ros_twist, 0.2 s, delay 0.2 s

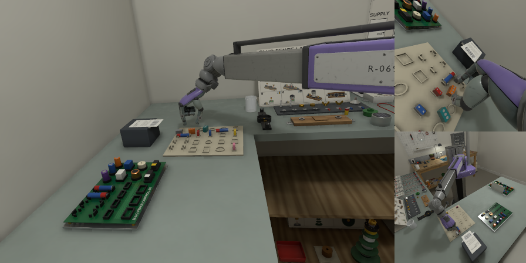R 759 -377 57, 0 0 -100, 90 43 0, 16, tips 15 24 122, 15 72 123, 6 36 87, -8 31 78, -18 33 70. Base. Camera 380 432 376, 37 -85 -38, -93 -36 -10

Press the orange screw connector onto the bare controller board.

twist: {linear: {x: 0.003, y: 0.004, z: -0.060}, angular: {x: 0.00, y: 0.00, z: 0.00}}
gripper: {position: 0.015}
thumb: {thumb_x: 0.000, thumb_y: 0.000, thumb_z: 0.000}
index: {index_x: 0.000, index_y: 0.000, index_z: 0.000}
middle: {middle_x: 0.000, middle_y: 0.000, middle_z: 0.000}
ring: {ring_x: 0.000, ring_y: 0.000, ring_z: 0.000}
little: {little_x: 0.000, little_y: 0.000, little_z: 0.000}
cmd_vel: {linear: {x: 0.000, y: 0.000}, angular: {z: 0.00}}
